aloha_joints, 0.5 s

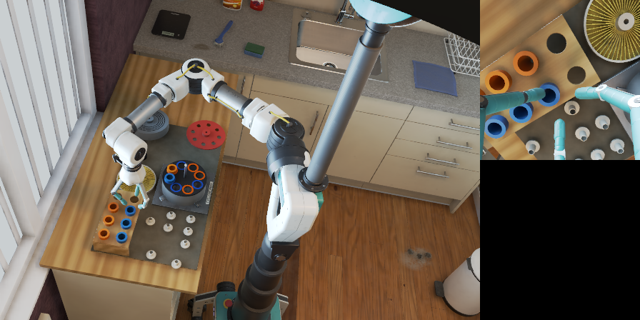R joints 92 46 -99 98 -90 82 34, 505 -167 124, 0 0 -100, -95 -30 0, 47, tips 0 -30 199, 26 15 199, -26 15 199. Torso joints 475. Base. Camera 387 828 1610, -14 -62 -77, -99 5 14
[1.599, 0.810, -1.729, 1.708, -1.575, 1.435, 0.594, 0.27, 0.000, -0.030, 0.199, 0.026, 0.015, 0.199, -0.026, 0.015, 0.199, 0.475, 0.000, 0.000, 0.000]

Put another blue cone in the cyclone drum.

[1.591, 0.764, -1.723, 1.668, -1.577, 1.428, 0.590, 0.26, 0.000, -0.029, 0.199, 0.026, 0.015, 0.199, -0.025, 0.015, 0.199, 0.475, 0.000, 0.000, 0.000]
